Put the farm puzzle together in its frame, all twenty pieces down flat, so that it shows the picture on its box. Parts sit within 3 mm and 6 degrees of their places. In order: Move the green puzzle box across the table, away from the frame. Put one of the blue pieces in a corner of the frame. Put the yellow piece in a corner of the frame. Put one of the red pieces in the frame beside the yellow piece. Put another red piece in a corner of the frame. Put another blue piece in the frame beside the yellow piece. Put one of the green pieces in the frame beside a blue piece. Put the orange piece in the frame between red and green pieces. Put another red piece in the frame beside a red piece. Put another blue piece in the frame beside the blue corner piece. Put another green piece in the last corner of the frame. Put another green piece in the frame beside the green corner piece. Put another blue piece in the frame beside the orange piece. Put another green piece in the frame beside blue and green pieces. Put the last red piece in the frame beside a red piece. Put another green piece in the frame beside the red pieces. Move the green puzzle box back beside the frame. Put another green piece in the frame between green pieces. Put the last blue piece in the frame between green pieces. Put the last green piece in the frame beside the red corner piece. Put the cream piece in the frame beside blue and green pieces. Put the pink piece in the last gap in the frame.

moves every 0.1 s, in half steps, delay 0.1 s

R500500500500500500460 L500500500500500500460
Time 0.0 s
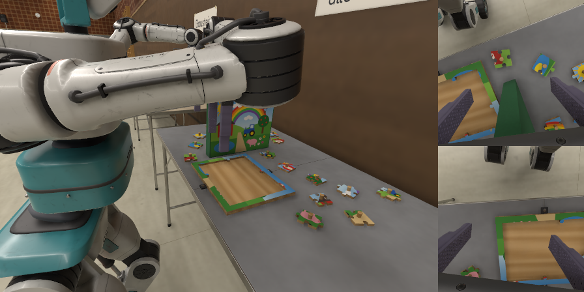C523 R499558391500600500476500597128e511503318 L474556482500600500476500597128e402486503

R503488500500500500460 L496508498500500500460
R507466502500500500460e494474500 L490522498500500500460
R513436505e487448501 L483544497
R520406506e476422504 L472566494500500500460
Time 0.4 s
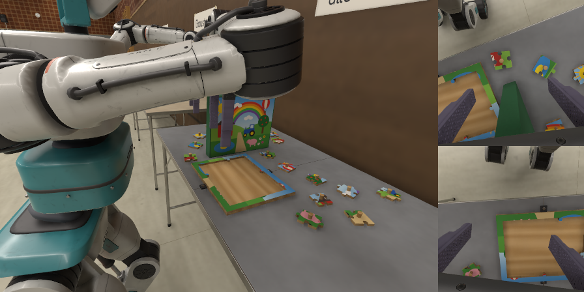C523 R501550391500600500476500597109e510497318 L472562481500600500476500597099e401489504

R520402506500500500460e472420505 L468580492500500500460
R517416503500500500470e470430504 L465584492
R514438503e476450504 L469576491
R508460503e486474505 L476560492
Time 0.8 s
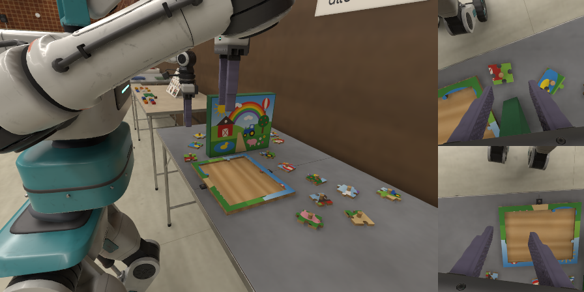C523 R505531392500600500476500597058e504482319 L465580479500600500476500597059e396503508

R504480502 L483542497
L489526497e489524503
L493514498
hold
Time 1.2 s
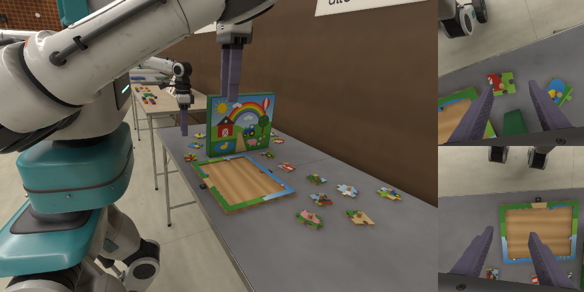C523 R506529393500600500476500597058e503481320 L462586479500600500476500597059e394510508

hold
L500500500
B499500503
B496500511
B493500523
